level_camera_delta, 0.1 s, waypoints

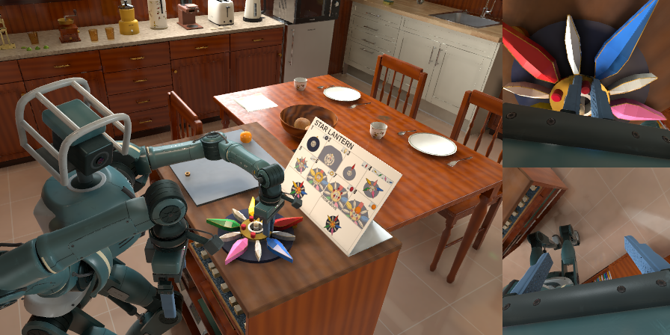R -133 632 530, 0 100 0, -1 0 -100, 110. L 76 864 953, 1 100 1, -54 1 -84, 15. Base. Camera 911, 1 55 83, 100 -2 0

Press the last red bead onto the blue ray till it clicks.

R500500500 L499517500499499500485 B499500500
